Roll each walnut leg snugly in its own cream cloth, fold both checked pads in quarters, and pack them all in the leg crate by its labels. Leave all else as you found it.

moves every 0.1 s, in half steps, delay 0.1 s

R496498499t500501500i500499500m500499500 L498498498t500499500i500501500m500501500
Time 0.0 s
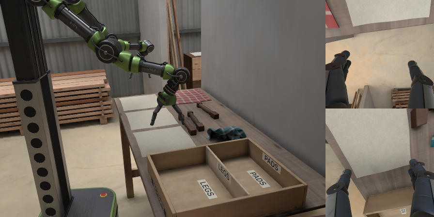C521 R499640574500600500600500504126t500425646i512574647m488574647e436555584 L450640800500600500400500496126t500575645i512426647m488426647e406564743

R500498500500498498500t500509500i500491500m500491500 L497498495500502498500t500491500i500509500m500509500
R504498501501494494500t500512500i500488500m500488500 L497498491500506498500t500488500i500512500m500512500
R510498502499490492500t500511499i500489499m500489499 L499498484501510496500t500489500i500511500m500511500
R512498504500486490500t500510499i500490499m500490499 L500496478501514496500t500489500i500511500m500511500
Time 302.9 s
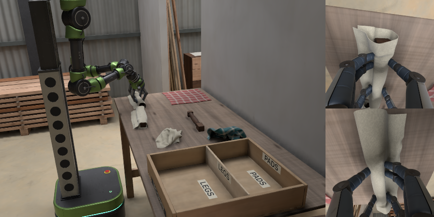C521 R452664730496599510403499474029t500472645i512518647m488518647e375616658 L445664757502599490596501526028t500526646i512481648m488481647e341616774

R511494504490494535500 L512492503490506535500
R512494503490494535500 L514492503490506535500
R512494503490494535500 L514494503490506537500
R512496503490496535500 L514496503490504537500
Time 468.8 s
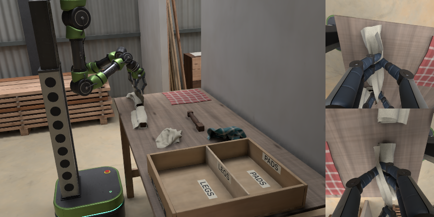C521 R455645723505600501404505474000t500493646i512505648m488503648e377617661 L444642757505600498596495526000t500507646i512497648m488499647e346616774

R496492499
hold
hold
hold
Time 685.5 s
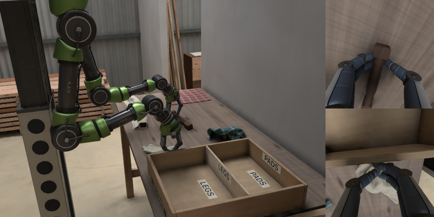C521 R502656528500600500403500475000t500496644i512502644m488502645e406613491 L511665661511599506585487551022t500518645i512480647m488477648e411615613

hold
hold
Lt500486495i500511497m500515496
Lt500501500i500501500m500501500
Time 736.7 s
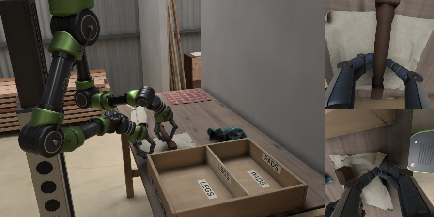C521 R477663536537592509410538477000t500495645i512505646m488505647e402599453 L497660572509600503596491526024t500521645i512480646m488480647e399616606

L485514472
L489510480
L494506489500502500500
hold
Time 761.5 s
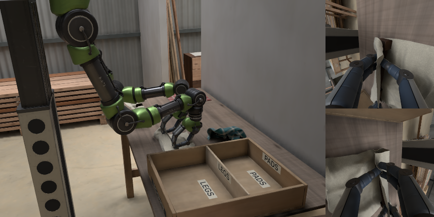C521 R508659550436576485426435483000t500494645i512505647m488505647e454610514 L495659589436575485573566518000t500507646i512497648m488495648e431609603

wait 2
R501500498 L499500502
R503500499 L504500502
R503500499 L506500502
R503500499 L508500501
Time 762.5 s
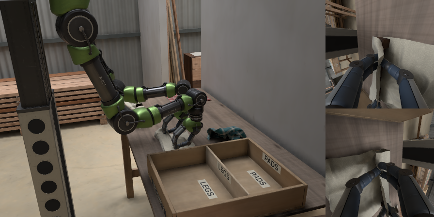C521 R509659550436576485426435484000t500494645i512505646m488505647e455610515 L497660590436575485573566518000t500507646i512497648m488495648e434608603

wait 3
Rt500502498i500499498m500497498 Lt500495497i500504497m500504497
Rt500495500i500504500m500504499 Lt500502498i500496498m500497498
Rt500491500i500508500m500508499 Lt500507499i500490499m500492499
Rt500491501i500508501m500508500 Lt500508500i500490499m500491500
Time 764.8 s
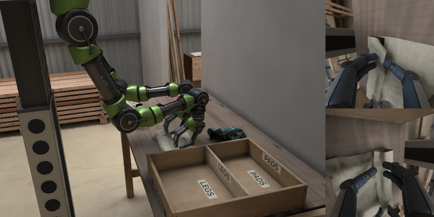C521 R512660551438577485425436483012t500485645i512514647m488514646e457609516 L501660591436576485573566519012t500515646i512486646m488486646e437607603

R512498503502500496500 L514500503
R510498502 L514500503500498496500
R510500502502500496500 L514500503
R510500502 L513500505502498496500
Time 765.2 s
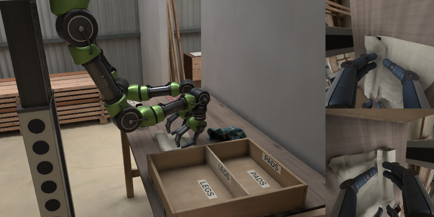C521 R514660551439578485424437483012t500485645i512514647m488514646e458609516 L504660591438577485574564520012t500515646i512486646m488486646e439606603

R509500504 L511498505
R507498503499500497500 L511498505
R506498502 L510498502501500498500
R504498502501500498500
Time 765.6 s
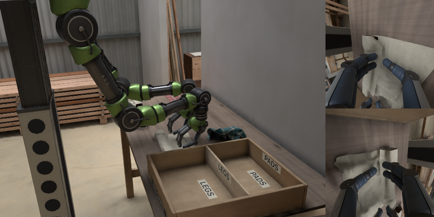C521 R516660552440579485423438483012t500485645i512514647m488514646e459608517 L506660592439578485575563521012t500515646i512486646m488486646e440605603

R502498501501500498500 L502500501
hold
hold
hold
L498498499
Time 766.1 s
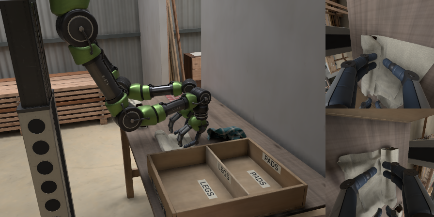C521 R516660552441579486423439483012t500485645i512514647m488514646e459608517 L507660592439578485575563521012t500515646i512486646m488486646e441605603

hold
R496498498
L496496498
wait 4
R500498500502500496500t500491500i500509500m500509500 L501500503500500496500t500508500i500492500m500491500
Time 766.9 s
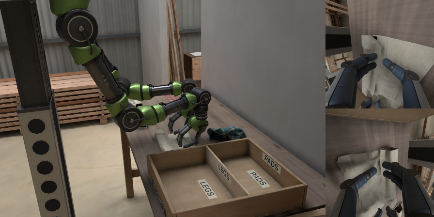C521 R516660552441579486423439483012t500485645i512514647m488514646e459608517 L507660592439578485575563521012t500515646i512486646m488486646e441605603

R500498500501500492500t500488500i500512500m500512500 L503498503501500492500t500512500i500488500m500488500
R503496499503500488500 L507498505503500486500
R504494500505502483500 L510496506505502483500
R507494499505502478500 L516496509505504478500
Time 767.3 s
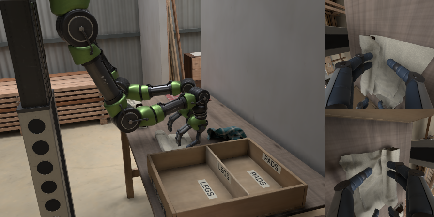C521 R517659552444582486420443482034t500474645i512525647m488525646e457609516 L508660593443581486578559521034t500526646i512475646m488476646e439606603

R510494497506502474500 L518496509506504474500
R510494497505502472500 L517496511507504473500
R510496497506502470500 L515496510508504471500
R508496497506502470500 L513498510508504471500
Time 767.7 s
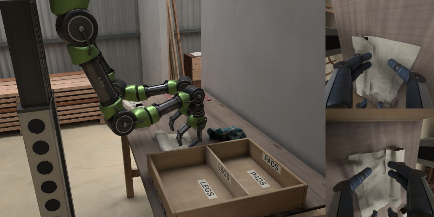C521 R519659551457590490412456481036t500473645i512526647m488526647e452611514 L511660594455589490586546521036t500527646i512474646m488474646e435608603

R509498495506502470500 L513498510506504470500
R509500495506502470500 L513500510506502470500
R509502495506502470500 L513502510506502470500
R508502497506502470500 L511504509508502471500
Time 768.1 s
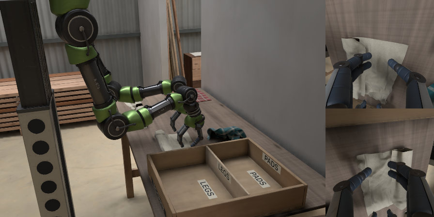C521 R521659551473596493406472481036t500473645i512526647m488526647e445613510 L514660596471595494593530521036t500527646i512474646m488474646e429610604

R508504497506502470500 L510506506506504470500
R505508498506502470500 L510506506506504470500
R505510498506502470500 L509510506506502470500
R503514497506502474500 L507512505506502474500
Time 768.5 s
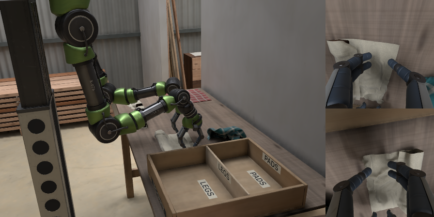C521 R523660551490599497402489482036t500473645i512526647m488526647e438615507 L517661598488599498597513520036t500527646i512474646m488474646e422612604

R503516499504502480500 L505516504504502480500
R503518499 L503520503503502488500
R502520501 L504522502
R500516500501500498500
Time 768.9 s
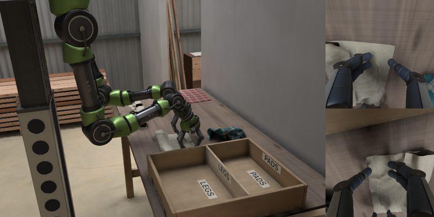C521 R524663550500600499401500483036t500473645i512526647m488526647e433615504 L518664598498600500598502519036t500527646i512474646m488474646e416614604

L500508500
R498502499
hold
hold
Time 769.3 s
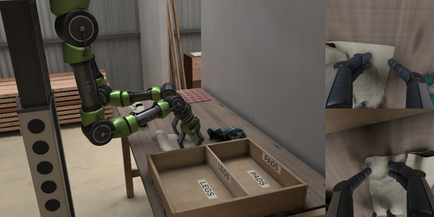C521 R524665550501600499401501483036t500473645i512526647m488526647e432615503 L519666598499600500598501519036t500527646i512474646m488474646e416614604

hold
R497502501 L498502499
R497504501 L498504499
R497508503 L496506498
R497510503 L496506498
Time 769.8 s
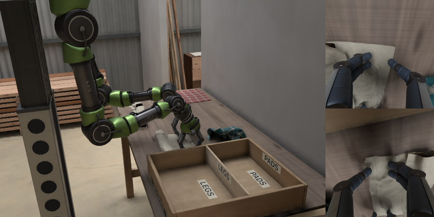C521 R524665550501600499401501483036t500473645i512526647m488526647e432615503 L519666598499600500598501519036t500527646i512474646m488474646e416614604

R496510505 L496506500
R497508503 L497506501
R497504503
hold
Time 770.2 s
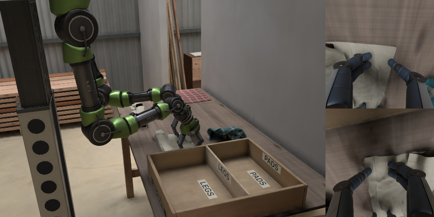C521 R524667551501600499401501483036t500473645i512526647m488526647e432615503 L518667598499600500598501519036t500527646i512474646m488474646e416614604

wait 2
R498500499
R498502499 L496504498
Lt500501500
hold
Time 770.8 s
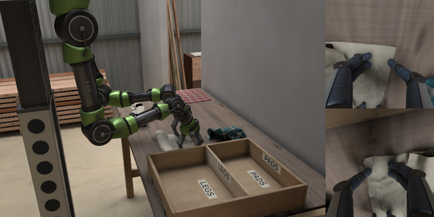C521 R524667551501600499401501483036t500473645i512526647m488526647e432615503 L518667598499600500598501519035t500527645i512474646m488474646e416614604

hold
R500502500
hold
hold
R498502499
Rt500499501 Lt500501501
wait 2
Rt500505500i500495500m500495500 Lt500495500i500505500m500505500
R497502501
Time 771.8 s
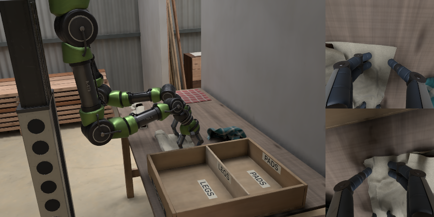C521 R524667551501600499401501483035t500474646i512526647m488526646e432615503 L518667598499600500598500519036t500527646i512474646m488474646e416614604

Rt500505500i500495500 Lt500495500
Rt500505500i500495500m500495500 Lt500495500i500505500m500505500
Rt500505500i500495500m500495500 Lt500495500i500505500
Rt500505500i500495500m500495500 Lt500495500m500505500
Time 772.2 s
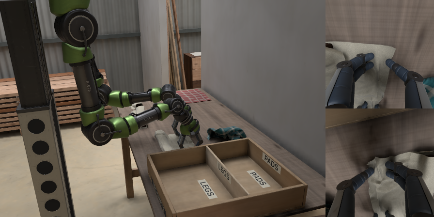C521 R524667551501600500401501483023t500480645i512520647m488520646e432615503 L519667598499600500598500519024t500521645i512480646m488480646e416614604

Rt500505500i500495500m500495500 Lt500496500i500505500m500505500
R498504499t500505500i500495500m500495500 Lt500496500i500505500m500505500
Rt500505500i500495500m500495500 Lt500496500i500505500m500505500
Rt500505500i500495500m500495500 Lt500496500i500505500m500505500
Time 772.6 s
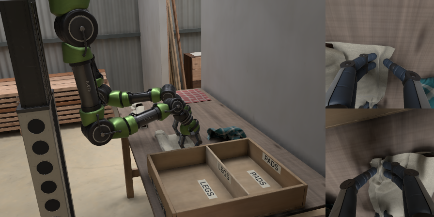C521 R524667551501600500402501483012t500486645i512514647m488514647e432615503 L518668598499600500598501519013t500516645i512485647m488486646e416614604

Rt500504500i500495500m500495500 Lt500496500i500505500m500505500
R498502499t500504500i500495500m500495500 Lt500496501i500505500m500505500
Rt500504500i500494500m500495500 Li500505500m500505500
Rt500504500i500494500m500495500 Lt500496500i500505500m500505500
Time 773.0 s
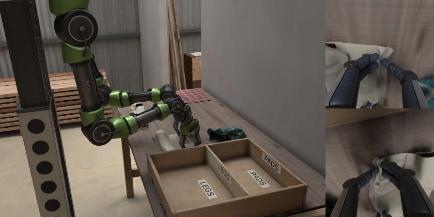C521 R524667551501600499402501483002t500490645i512509647m488510647e432615504 L518668598499600500598501519003t500511645i512491647m488491647e416614604

R498504499t500505500i500494499m500494499 Lt500495500i500505500m500505500
Rt500505500i500493499m500494499 Li500505500m500505500
Rt500500499m500494499 Lt500496500i500505500m500505500
R496504498t500502499i500497499m500498499 Lt500497499i500503499m500503499
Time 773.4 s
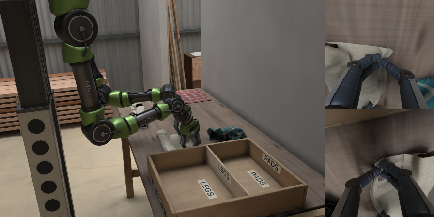C521 R524667551501600500401501483000t500492646i512506648m488506647e433615504 L518667598499600500598501519000t500508646i512495647m488495647e416614604

Rt500506498i500495498m500496498 Lt500493497i500506497m500506497
R498502499t500510497i500493497m500494497 L497504501t500491496i500507496m500507496
Li500507497m500507497
L498502499
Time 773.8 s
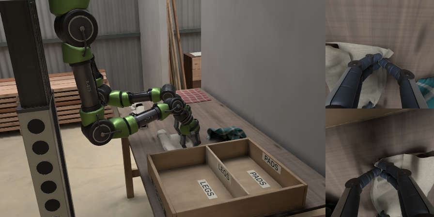C521 R524667551501600499401501483000t500493646i512505648m488505647e432615504 L518667598499600500598501519000t500507646i512496647m488496647e416614604

R496504500
L496504498
R495502502
L497504497
R497504501
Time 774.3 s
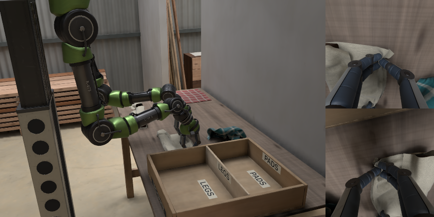C521 R524667552501600499401501483000t500493646i512505648m488506647e432615504 L518667598499600500598501519000t500507646i512496647m488496647e416614604

R497504501
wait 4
R497500501 L496500498
R497496501 L496496498
R497490501t500508496 L494490498
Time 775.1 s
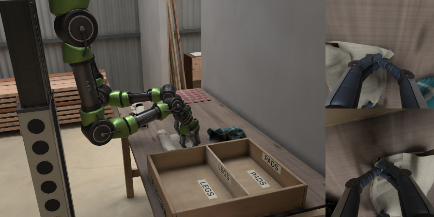C521 R524667552501600499401501483000t500493646i512505648m488506647e432615504 L518667598499600500598501519000t500507646i512496647m488496647e416614604

R496484500 L494482498
R494478500 L490476498501498498500
R489474500501498498500 L486472497
R486474498 L482468497501498498500
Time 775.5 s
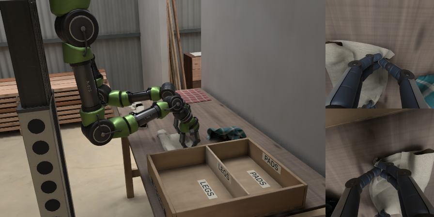C521 R523665552501600499402501483000t500493646i512505648m488506647e432615503 L517665597499600500598501519000t500507646i512496647m488496647e415614604

R482472497502496496500 L480468496501498498500
R480474496 L478468495501498498500
R478472495 L476470495501498498500
R478474495499498497500 L476470495501498498500
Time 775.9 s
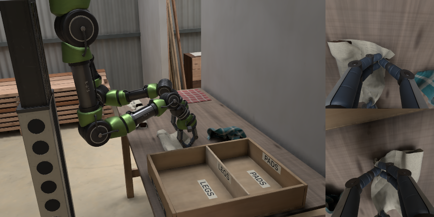C521 R521660552502600500402502481000t500493646i512505648m488506647e430616502 L514660597500600501598499520000t500507646i512496647m488496647e412614604

R476476495 L474470494501498498500
R474476494501498498500 L474470494501498498500
R474476494501498498500 L473470493
R474478494 L473472493501498498500
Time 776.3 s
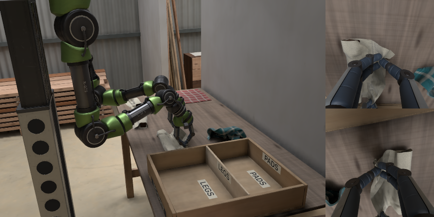C521 R517656551504600500402504480000t500493646i512505648m488506647e427616500 L510655596501600501598498522000t500507646i512496647m488496647e409615605

R474478494501498498500 L471474492
R473478493501498498500 L470476494501498498500
R473478493 L468476493
R472478495501498498500 L468478493499498497500
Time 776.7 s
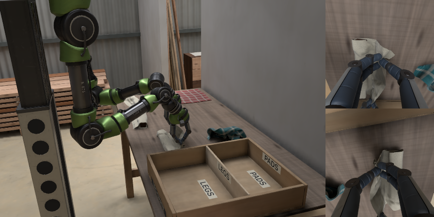C521 R513653550505600501402505479000t500493646i512505648m488506647e424616498 L506650595503600502597497523000t500507646i512496647m488496647e405615605

R474478496501498498500 L466480493499498497500
R476478495499498497500 L469480492501498498500
R483476495 L471480492501498498500
R486476497501498498500 L474480494501498498500
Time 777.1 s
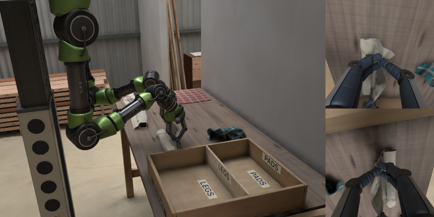C521 R509649549506600501403506478000t500493646i512505648m488506647e421615496 L501647594504600502597496524000t500507646i512496647m488496647e401616606

R490478498501500498500 L480484496
R490484498501500498500 L484486496501500498500
R494488500 L486490497
R496492498
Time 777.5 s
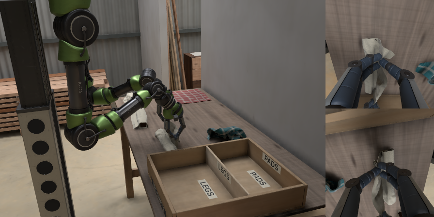C521 R507646549507600501403507478000t500493646i512505648m488506647e420615495 L498644593505600502597495524000t500507646i512496647m488496647e398616606

hold
hold
hold
R494500500502500496500 L496500498502500496500
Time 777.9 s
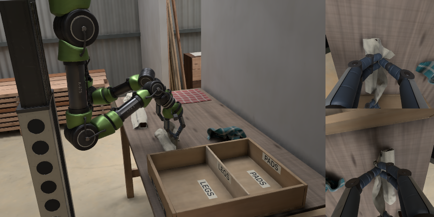C521 R507645548507600501403507478000t500493646i512505648m488506647e419615495 L497644593505600502597495524000t500507646i512496647m488496647e397616606

R490500498500500494500 L491500496502500494500
R484500498501500492500 L484500496501500492500
R478500495503500488500 L478502495503500488500
R474504494504500484500 L474504494504500484500
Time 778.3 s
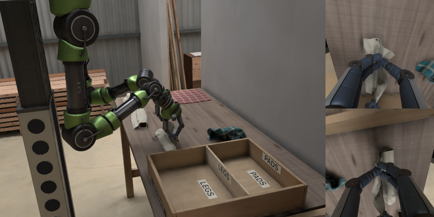C521 R506645548510599502403511478000t500493646i512505648m488506647e418615493 L496644592508600503597491524000t500507646i512496647m488496647e395616607

R471508492505500483500 L471506492505500483500
R469510492504500480500 L469508492504500480500
R470510490504500480500 L469510492504500480500
R471512492504500480500 L469514492504500480500
